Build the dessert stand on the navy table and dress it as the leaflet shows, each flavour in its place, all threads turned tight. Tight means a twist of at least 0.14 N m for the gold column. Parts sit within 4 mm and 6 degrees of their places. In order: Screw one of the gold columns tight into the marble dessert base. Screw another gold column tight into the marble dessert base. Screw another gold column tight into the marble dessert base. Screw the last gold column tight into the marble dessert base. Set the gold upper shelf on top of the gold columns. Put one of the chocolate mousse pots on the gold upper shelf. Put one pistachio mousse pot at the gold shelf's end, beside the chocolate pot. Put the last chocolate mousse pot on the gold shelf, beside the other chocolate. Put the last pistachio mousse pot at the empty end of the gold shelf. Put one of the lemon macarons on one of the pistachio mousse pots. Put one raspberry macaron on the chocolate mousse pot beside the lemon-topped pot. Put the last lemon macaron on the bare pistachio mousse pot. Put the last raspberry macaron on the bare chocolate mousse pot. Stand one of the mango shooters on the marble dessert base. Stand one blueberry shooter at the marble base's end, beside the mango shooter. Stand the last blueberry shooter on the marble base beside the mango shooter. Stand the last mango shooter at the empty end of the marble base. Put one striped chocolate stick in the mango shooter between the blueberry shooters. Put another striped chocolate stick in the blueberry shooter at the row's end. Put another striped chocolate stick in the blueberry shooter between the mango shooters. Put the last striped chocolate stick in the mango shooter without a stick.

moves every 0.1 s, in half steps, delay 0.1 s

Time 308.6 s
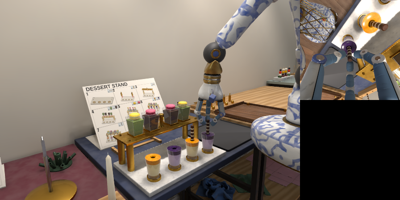C513 R552565433495600508426491567023t500480646i516509646m483510646e612446416

R501470504
R499442513
R497428535t500499500
R494428558
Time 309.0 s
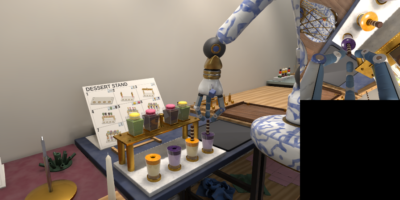C513 R551557435494600508426491567025t500480646i518510646m482510646e618444419

R492436581
R494448597502498500500
R492460608
R490468610
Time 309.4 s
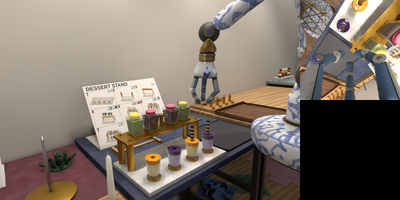C513 R550545453494600508426490566026t500479646i518510646m482510646e620444424

R490476612502500502500
R491482614504498501500
R491486616
R491488614502498502500e446522525
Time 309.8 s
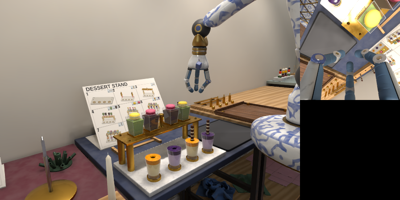C513 R548540474494599509426490566026t500479646i518510646m482510646e614445427

R491492616503498504500
R491494616
R491496616504498501500
R491500616504498501500
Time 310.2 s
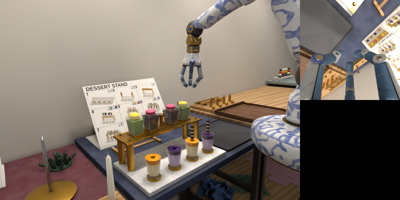C513 R546538498493599510425489565026t500479646i518510646m482510646e602451434

R491504616
R491506614505500503500
R491512614505498503500
R493518614
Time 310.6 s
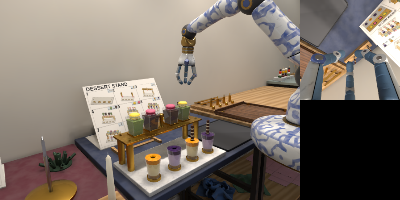C513 R545539522493599511424488564026t500479646i518510646m482510646e593460448

R492528612503498504500
R492536610
R490548602
R491562594
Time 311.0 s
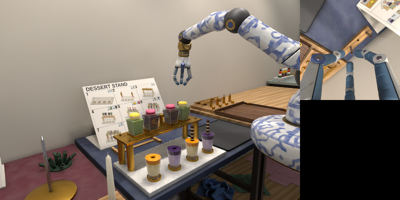C513 R543545548492599512423486563026t500479646i518510646m482510646e588481472

R491580577505500503500
R494592560
R496592538
R496580519
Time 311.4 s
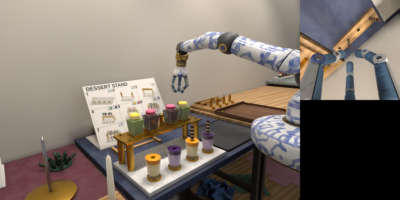C513 R542559562492599513423485562026t500479646i518510646m482510646e588496483

R497546505
hold
R500500500
hold
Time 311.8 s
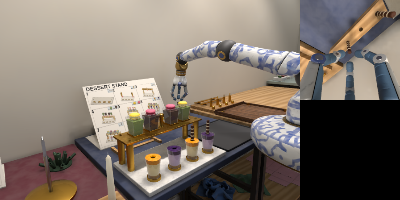C513 R541570564491599514423484562026t500479646i518510646m482510646e587502485

R498502500
R498518500
R498534500498500500500
R498536500
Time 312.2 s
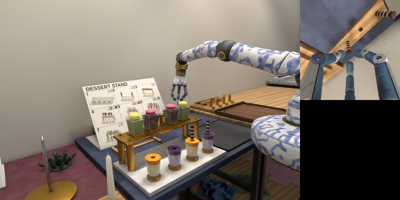C513 R541572564491599514423484562026t500479646i518510646m482510646e587502486

R500530500
R500516500
R500506500
hold
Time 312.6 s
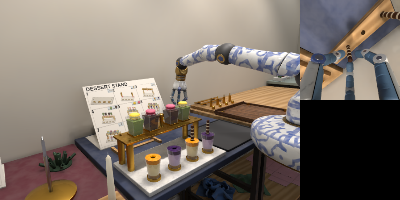C513 R541578564491599513423485562026t500479646i518510646m482510646e587505486

hold
Rt500502500i499499500m502499500
Rt500504500i497498500m504498500
Rm504498500
R500498500500498500500t500504500i497498500m504498500
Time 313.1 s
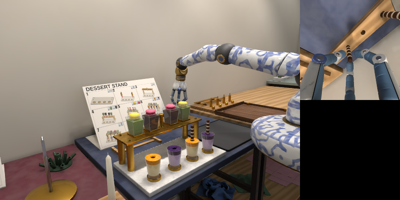C513 R541578564491599513423485562022t500481646i517509646m484509647e587505486

Rt500504500i496498500m504498500
Rm504498500
Rt500504500i496498500m504498500
Rt500504500i496498500m504498500
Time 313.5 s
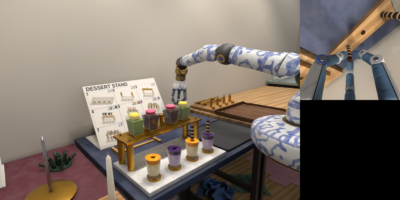C513 R541578564491599513423485562013t500486646i513507646m488507647e587505486

Ri496498500m503498500
Rt500500499i499499499m502499499
Rt500503498i495497497m506496496
Rm506497496
R500496500
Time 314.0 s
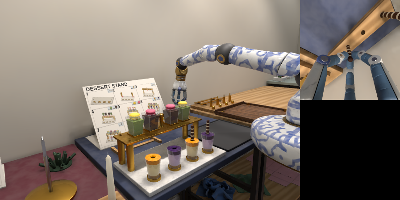C513 R541578564491599513423485562008t500488646i511506646m491505646e587505486

R500470500t500504499m505498498
R500440498
R499416486e498458480
R496406472m505497497
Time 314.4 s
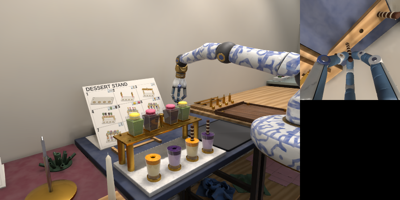C513 R541572564491599513423484562007t500488646i511506646m491506646e588503486

R492408451
R490416433
R487426417
R487436409
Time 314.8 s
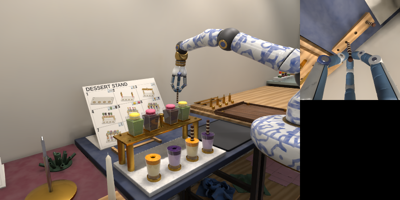C513 R539552553490599513423484562007t500488646i511506646m491505646e586482472

R486446403
R485450399
R485456397
R484460395
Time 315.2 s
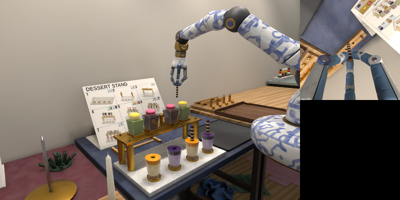C513 R536540533490599514423484562007t500488646i511506646m491505646e588467455

R482464393
R482468393e517460425
R484470391500498498500
R483472389
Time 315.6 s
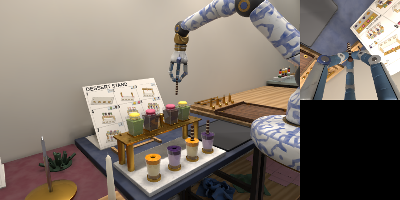C513 R533533511490599514423484561007t500488646i511506646m491505646e592458440

R484474391
R484476391
R482478391
R482478391
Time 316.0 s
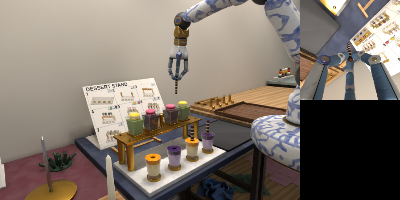C513 R530529491490599514422483561007t500488646i511506646m491505646e598453431

R484480391
R484484391
R483486389t500504498i495497497m504498498
R483490389
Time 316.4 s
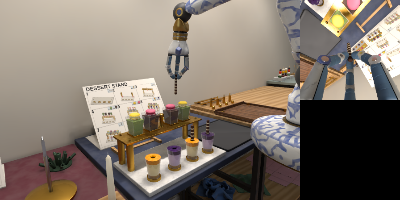C513 R527525468490599514422484561007t500488646i511506646m491505646e604449423

R484494391
R484498391
R484502391e501504465
R484508391
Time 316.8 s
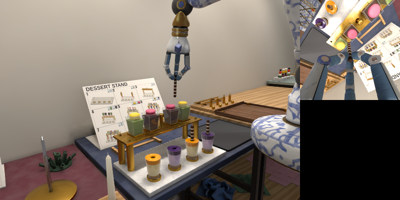C513 R523523442490599513422484561007t500488646i511506646m491505646e607448415

R484520393
R483530397
R484546403
R486562411
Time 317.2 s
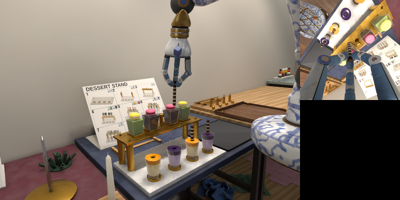C513 R520527422490599513422484561007t500488646i511506646m491505646e605450409

R492578430
R493588448
R496588470
R500574488
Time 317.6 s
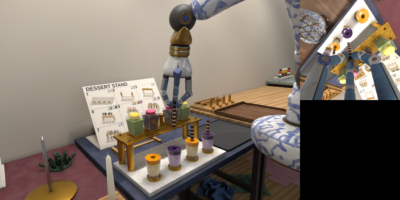C513 R517543407490599513422484561007t500488646i511506646m491506646e600455402

R502542498
R502516500
hold
R500498502
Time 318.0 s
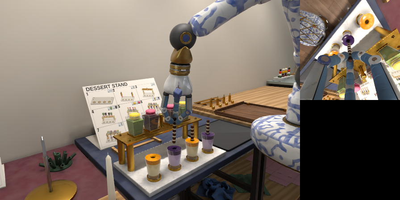C513 R517553405490599513422484561007t500488646i511506646m491505646e597457399

hold
hold
R498504502498500498500i496497498
R496510503495500495500
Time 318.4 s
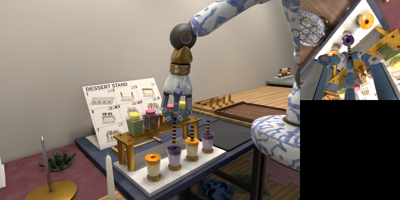C513 R517553405490599513422484561007t500488646i511506646m491505646e597457400

R497514505493500495500e484510499
R496514503493500495500
R498522502
R498532502
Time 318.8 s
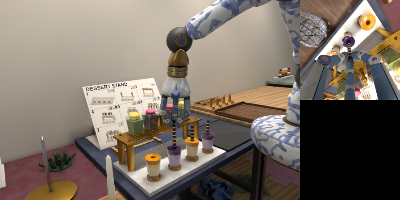C513 R517555406493599509422489561007t500488646i511506646m491506646e594459400

R500534500
R502532500
R500526500
R500522500
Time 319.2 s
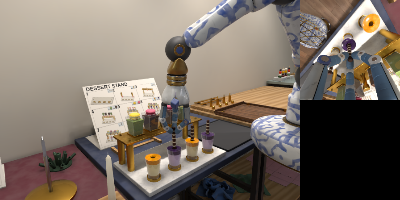C513 R516563406494599508422490562007t500488646i511506646m491506646e591461399

R500512500
hold
hold
Ri497498499m503498499
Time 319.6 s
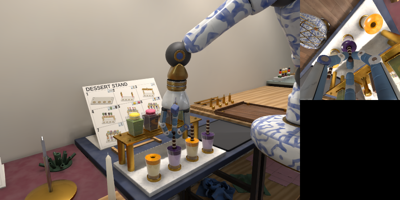C513 R516565406494599508422490562007t500488646i511506646m491506646e590462399

Rt500501500i499499500m501499500
Rt500499500i501500500m499500500
Rt500498500i501501500m499501500
Ri502501499m498501499
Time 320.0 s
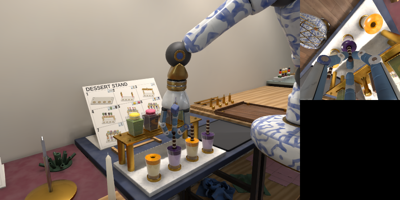C513 R516565406494599508422490562009t500487647i512507647m490506647e591462399

Rt500498500i502501500m498501500
Rt500494500i505503500m494503500
Rt500493500m494504500
Ri504502500m495503500
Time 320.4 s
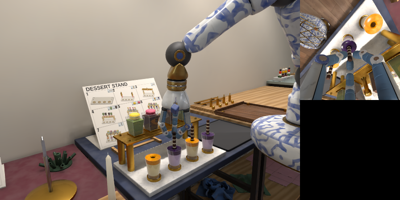C513 R516565406494599508422490562017t500483646i515508646m486508646e591462399

Rm497502500
Ri501501500
hold
R502488502500498500500
R505460503
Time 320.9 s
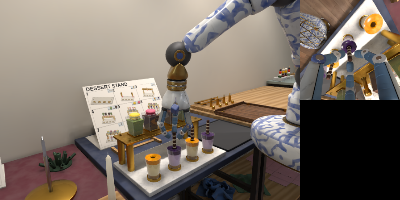C513 R516565406494599508422490561025t500479646i518510646m482510646e591462399

R513430514500498500500
R526412529500494500500
R542412546500490500500
R553420560500488500500
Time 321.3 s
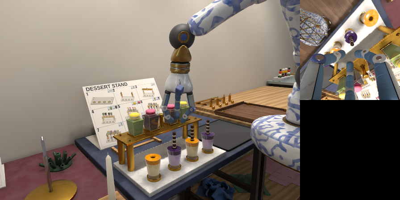C513 R520550410493599508420490559025t500479646i518510646m482510646e597456403

R562430571500486500500
R563438579500482500500
R562446585502478500500
R562454591502476500500
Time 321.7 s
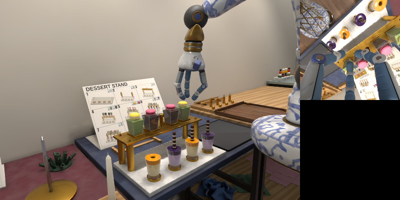C513 R534535427490599507412488547025t500479646i518510646m482510646e616445417

R559460596502474500500
R553462599502472500500
R548466602504470499500
R541468608504470501500
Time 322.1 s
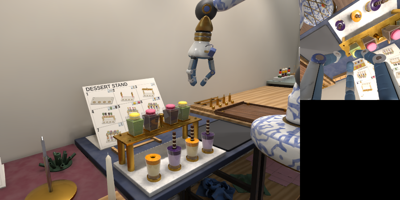C513 R544528445489599506406487531025t500479646i518510646m482510646e626442423

R533472612502468502500
R525474613502468502500
R516476615504466501500
R505476615507466503500
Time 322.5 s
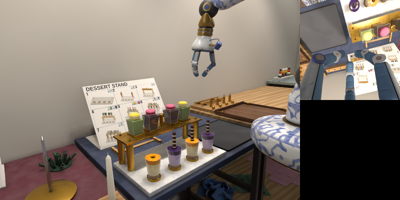C513 R551522468486599504401486508025t500479646i518510646m482510646e630442427

R497480615507466503500e436512507
R487486617505468505500e419520515
R477488615505466505500
R469494615507468505500
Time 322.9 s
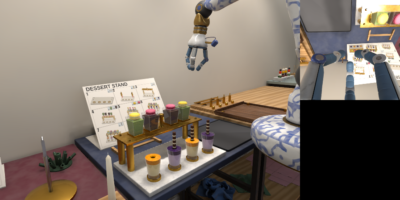C513 R549518492483598504403483484025t500479646i518510646m482510646e617444430

R462500612507468505500
R453508608507470505500
R446518605507470505500
R441528600505472505500
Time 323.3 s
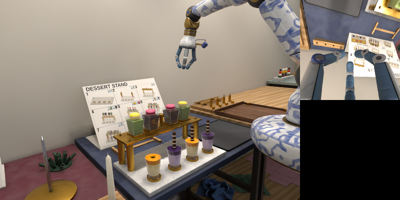C513 R541518515480598503409483462025t500479646i518510646m482510646e599454443

R439538592505476505500
R438552584505480505500
R440566576505482505500
R444580567505486505500
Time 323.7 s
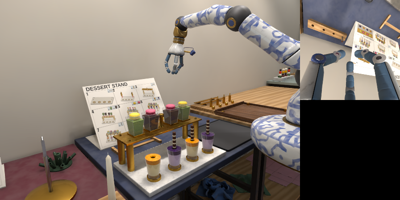C513 R528527534479598502417483446025t500479646i518510646m482510646e588471463

R450592555503488505500
R457602541503492505500
R466610532503494504500
R476612521
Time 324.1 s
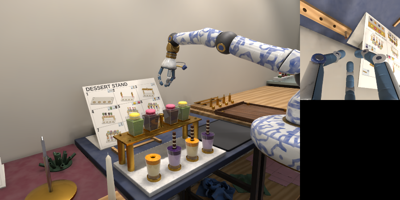C513 R519547544477597502422483439025t500479646i518510646m482510646e584493478

R483610516
R489598506e483532495
R494572501e484518491
R498536500
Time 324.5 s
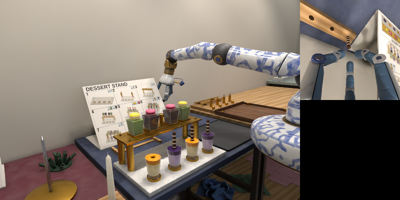C513 R516568547476597502423483438025t500479646i518510646m482510646e582505481

hold
hold
R498500498
hold
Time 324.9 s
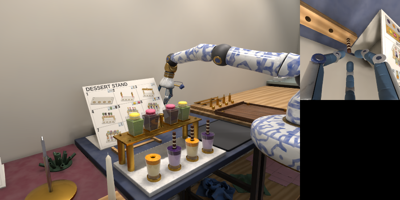C513 R516571547476597503423483439025t500479646i518510646m482510646e581506481

hold
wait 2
R502514500500500502500
R504528499t500503499i496497498m505497498
R504534499t500501500i499499500m501499500
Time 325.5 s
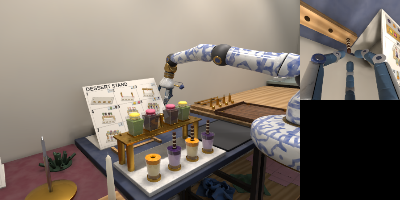C513 R516572547476597503423482439025t500479646i518510646m482510646e580506480

R502528500t500502499i498499499m502499499
R502516500t500503499i496498499m503498499
Rt500499500i500500501m500500501
R500500500t500502500i497498499m504498499
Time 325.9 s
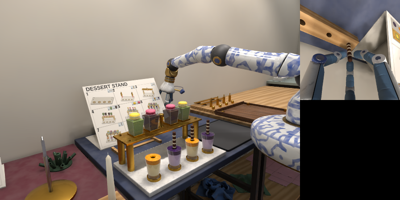C513 R517578547475597503423482439018t500482645i514508645m486508645e580506480

Rt500502500i498499499
Rt500499501i502501501m498501501
Rt500498501
hold
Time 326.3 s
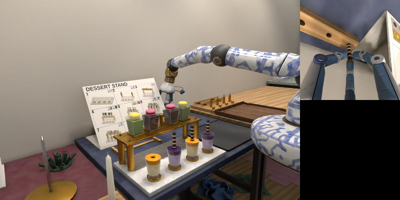C513 R517578547475597503423482439015t500483645i513508645m487507645e580507480

R502498500
hold
hold
hold
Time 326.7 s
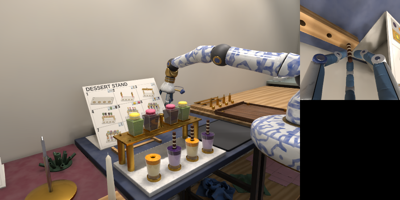C513 R517578547475597503423482439021t500481646i516509647m484509647e580506480

Rt500504500i496498500m504497500
hold
Rt500505500i496497500m505497500
R500498500500498500500t500504500i495497500m505497500
Rt500504500m504498500
